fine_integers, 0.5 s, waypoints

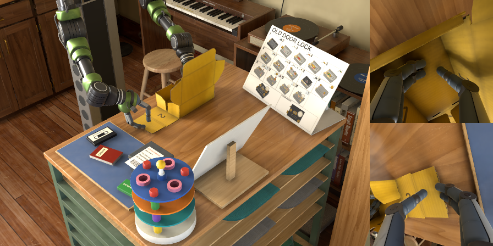R 548 -224 33, 28 37 -89, -17 -89 -42, 20, tips 0 -17 145, 12 16 147, -12 24 149. L 548 65 24, 25 0 -97, 84 -49 22, 21, tips 0 19 145, 12 -19 147, -12 -18 146. Base. Camera 1784 -1126 1160, -59 54 -60, 69 72 -4
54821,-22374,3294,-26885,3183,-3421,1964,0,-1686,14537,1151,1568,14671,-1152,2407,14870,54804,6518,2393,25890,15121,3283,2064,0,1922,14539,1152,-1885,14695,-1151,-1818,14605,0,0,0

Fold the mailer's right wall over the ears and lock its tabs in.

54795,-19976,6745,-29185,4100,-4347,498,0,-1689,14592,1151,1604,14682,-1151,479,14275,54363,6624,998,25937,15170,3286,3379,0,1950,14547,1151,-1873,14699,-1151,-4454,15186,2,13,3
